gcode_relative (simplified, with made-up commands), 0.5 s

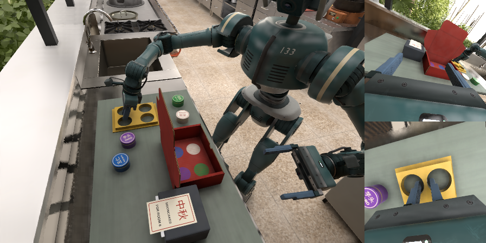R 579 -295 35, 30 -14 -94, -40 -91 0, 24. L 417 271 151, 84 -54 -7, -52 -83 20, 110. Base. Camera 795 311 588, -48 -54 -69, -77 64 4

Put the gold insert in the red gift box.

T1 G91 G1 X0.3 Y-0.3 Z-0.5 A0.0 B0.0 C0.0 S6.2
